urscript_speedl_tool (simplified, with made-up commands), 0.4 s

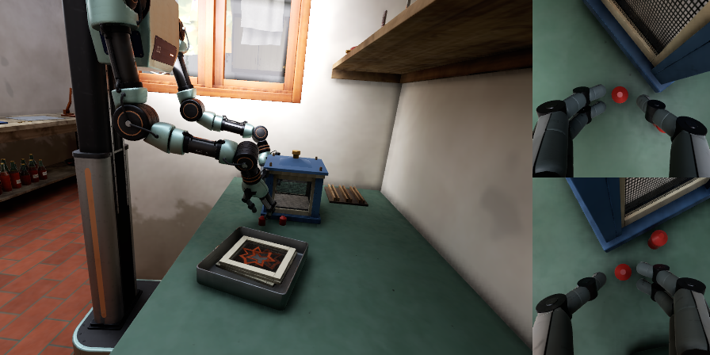R 9 383 882, 23 89 39, 86 0 -50, 37, tips 0 -27 146, 12 27 147, -12 27 147. L 58 383 1204, 32 89 -32, -71 0 -70, 37, tips 0 28 145, 12 -27 147, -12 -27 147. Base. Camera 437, 2 28 96, 100 -7 0

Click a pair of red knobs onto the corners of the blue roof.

right: speedl(in_tool([-0.014, 0.001, 0.062, 0.00, 0.00, 0.00]), a=5)
right: rq_move(205)
right: set_thumb([0.000, 0.014, 0.000])
right: set_index([0.000, -0.017, 0.000])
right: set_middle([0.000, -0.017, 0.000])
left: speedl(in_tool([-0.013, 0.001, 0.063, 0.00, 0.00, 0.00]), a=5)
left: rq_move(204)
left: set_thumb([0.000, -0.014, 0.000])
left: set_index([0.000, 0.015, 0.000])
left: set_middle([0.000, 0.017, 0.000])
set_base([0.000, 0.000, 0.000])
